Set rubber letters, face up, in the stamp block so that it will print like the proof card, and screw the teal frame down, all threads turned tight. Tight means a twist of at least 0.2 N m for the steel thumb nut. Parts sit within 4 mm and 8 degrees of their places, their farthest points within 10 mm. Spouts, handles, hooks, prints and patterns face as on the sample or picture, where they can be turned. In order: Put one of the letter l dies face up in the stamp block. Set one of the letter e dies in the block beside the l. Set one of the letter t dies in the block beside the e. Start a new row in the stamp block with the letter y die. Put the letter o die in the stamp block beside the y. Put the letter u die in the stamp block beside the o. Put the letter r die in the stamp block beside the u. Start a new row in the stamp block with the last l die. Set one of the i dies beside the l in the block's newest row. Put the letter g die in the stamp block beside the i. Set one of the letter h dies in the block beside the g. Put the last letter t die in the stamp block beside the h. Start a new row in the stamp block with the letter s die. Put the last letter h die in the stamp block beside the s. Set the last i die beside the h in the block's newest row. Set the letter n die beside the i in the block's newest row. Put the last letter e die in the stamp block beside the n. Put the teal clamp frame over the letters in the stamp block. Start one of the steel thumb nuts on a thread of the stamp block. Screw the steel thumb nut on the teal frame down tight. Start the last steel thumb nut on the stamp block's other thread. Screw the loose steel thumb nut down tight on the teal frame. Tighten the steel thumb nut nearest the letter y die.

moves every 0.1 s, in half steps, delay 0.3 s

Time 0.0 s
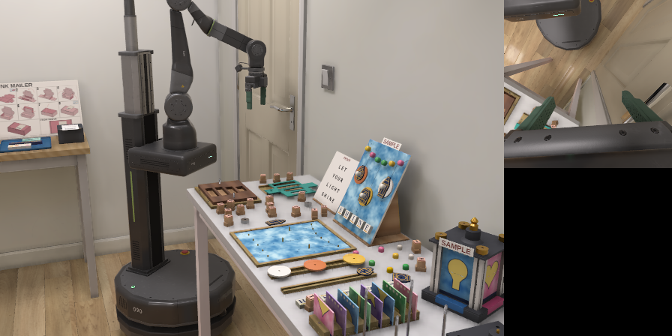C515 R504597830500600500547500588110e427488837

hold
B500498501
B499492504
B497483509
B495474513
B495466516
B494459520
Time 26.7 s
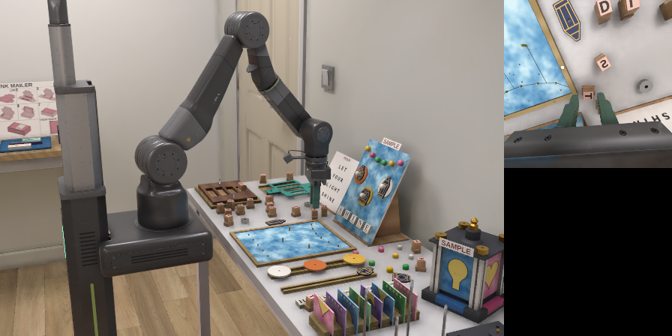C515 R548646664500600500492500600030e496511654

R498498501
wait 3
R497502499502504499500
R497508499502508499500
R497514499500508500500
R497520499500508500500
R497522499500506500500
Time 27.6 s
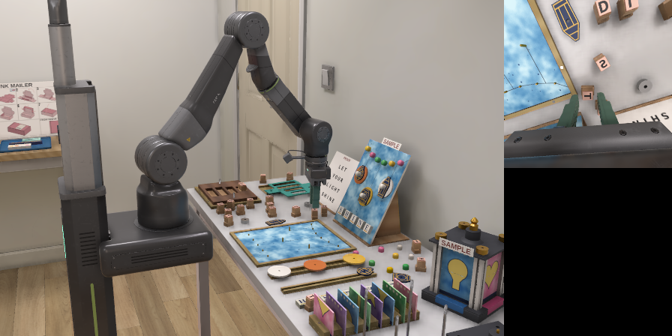C515 R548646664500600500494500600030e496511655

R497520499500504500500
R499514498
R499508498
R499504498
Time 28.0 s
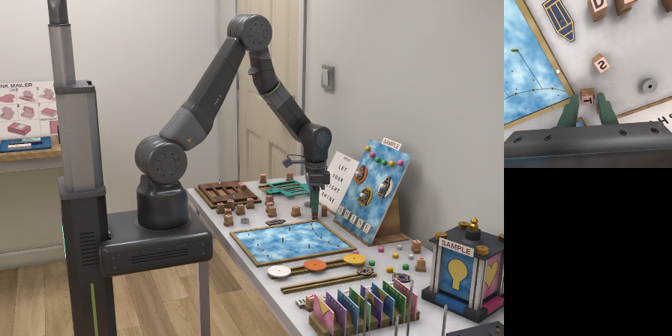C515 R548651664500600500499500600030e499514656

hold
hold
R497498499500500500470
hold
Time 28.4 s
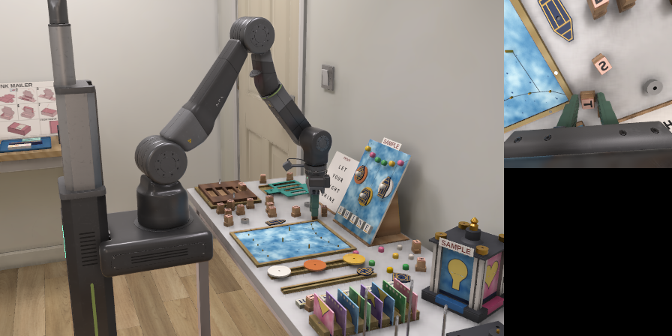C515 R548652664500600500499500600030e500515657

hold
hold
hold
hold
hold
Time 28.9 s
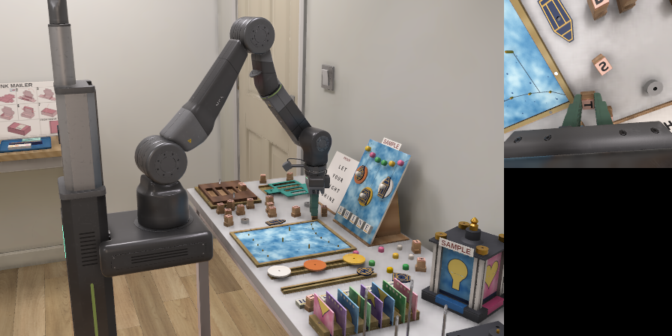C515 R548652664500600500499500600019e500515657

hold
R500490500
R500478500
R497458499
R494444501500502500500
R486440512500508500500
R472448529500516500500
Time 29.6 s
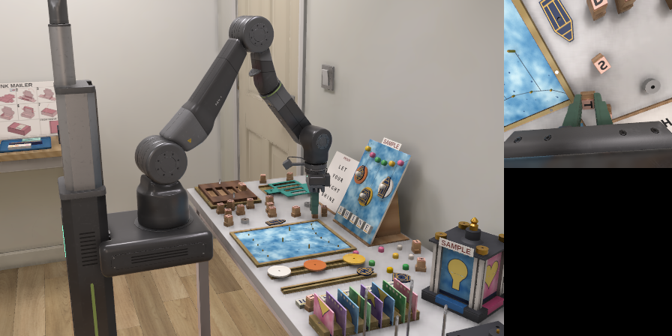C515 R548649664500600500499500600019e497512655

R453466552500528500500
R434482572500538500500
R423492585500544500500
R418496587500546500500
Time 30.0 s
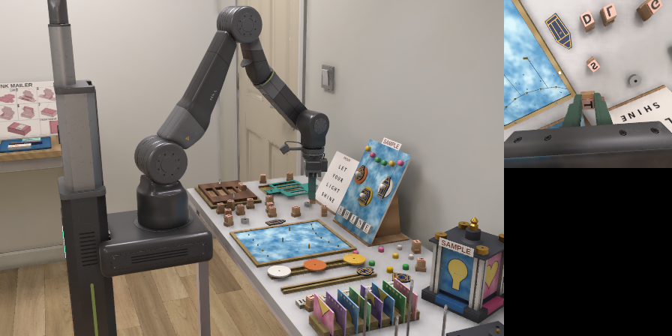C515 R542637670500600500512500599019e487506655

R417498590501548502500
R417498590503550501500
R417500590503550501500
R415500591502548499500
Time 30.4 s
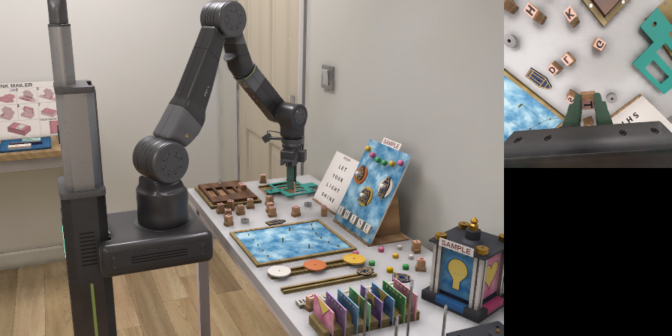C515 R524636690500600499545501589019e476503663

R415498591500548500500
R417498590501550502500
R422502587503548501500
R427504580503544501500
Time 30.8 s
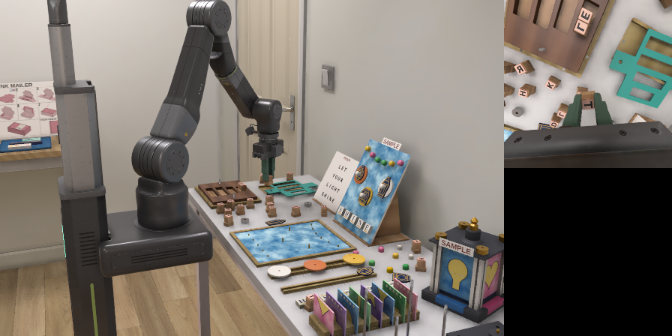C515 R506636710501600499575500567019e465504672

R441510563501534502500
R459516542501524502500
R480516522502514499500
R495512507
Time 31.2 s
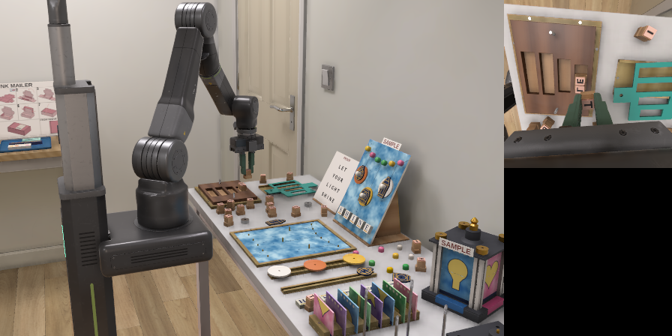C515 R492637725500600500591500542019e457506680

R499506498
hold
hold
hold
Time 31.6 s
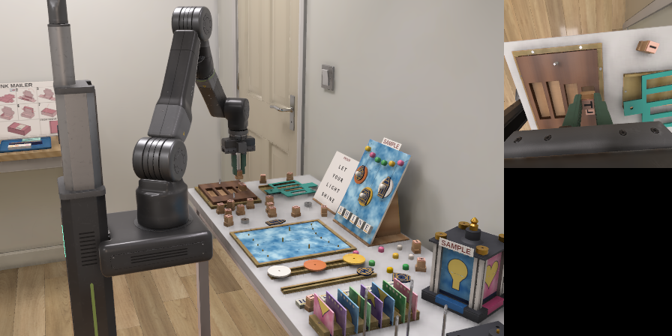C515 R488640730500600500594500534019e456508683

hold
hold
R501500497
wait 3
R499502498
R501508497
R501516497
R500520496501500502500
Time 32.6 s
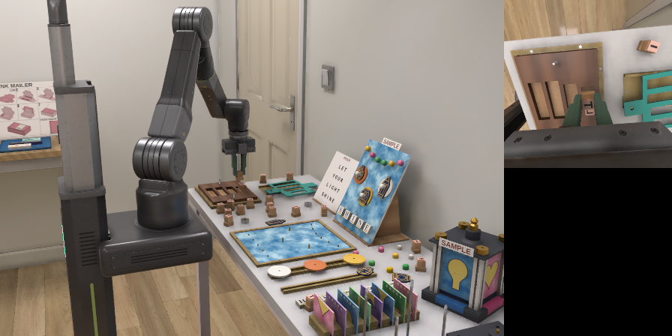C515 R488641730500600500594500534019e456508683

R500520496
R500518496500500500500
R500516496
R500514496
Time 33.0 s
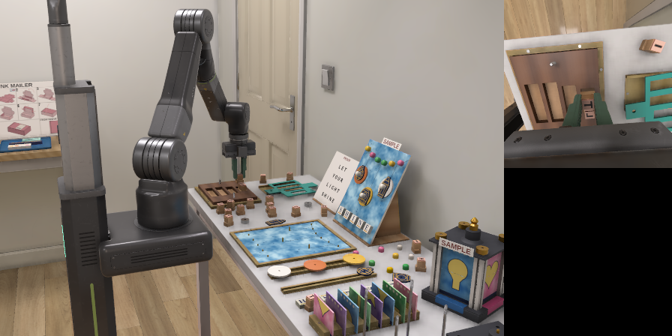C515 R488644729500600500594500534019e457510686

R501514497
R499512498
R499510498
R499506498
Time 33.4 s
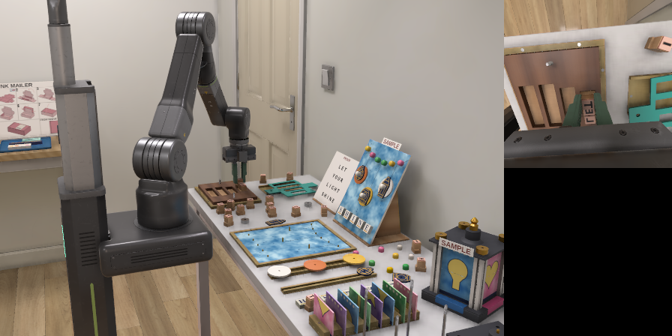C515 R488648729500600500594500534019e458512688

hold
hold
R499502498500500500510
R499502498500500500505
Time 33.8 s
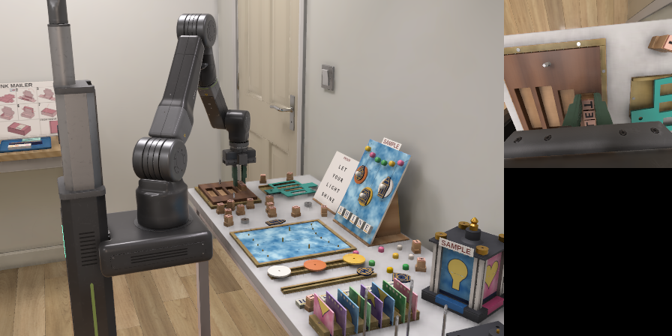C515 R488650729500600500594500534019e458513689

hold
hold
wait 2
R501494497
R501488497
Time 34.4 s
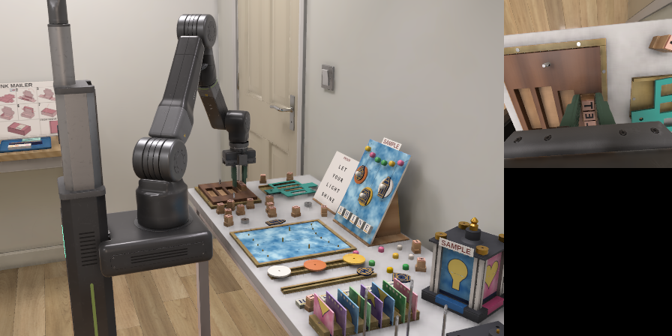C515 R488650729500600500594500534024e458513689

R499480498
R499468498
R499464489500498500506
R497464474500496500500
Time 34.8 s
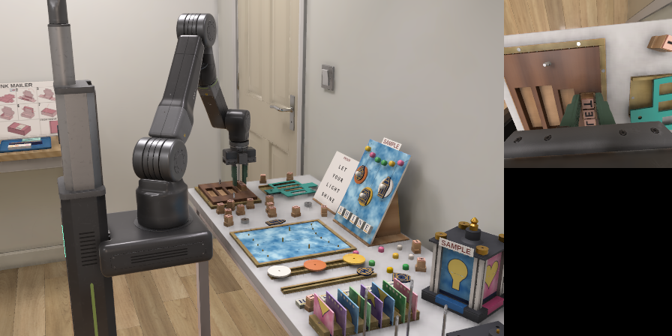C515 R488648729500600500594500534024e458512688

R496472446500494500500
R494482412500488500500
R490492388500484500500
R487498375500482500500
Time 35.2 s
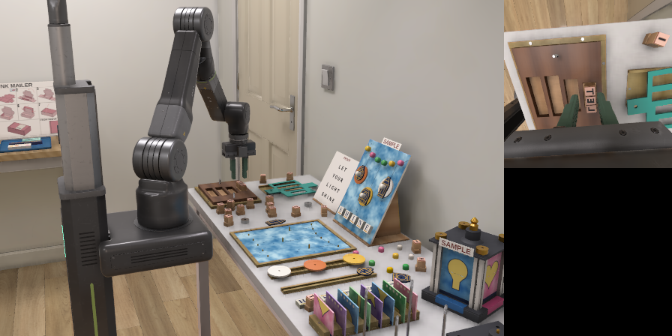C515 R488641721500600500593500538030e456506680

R489500370500482500500
R489500370500482500500
R489498370500482500500
R489498370498482501500
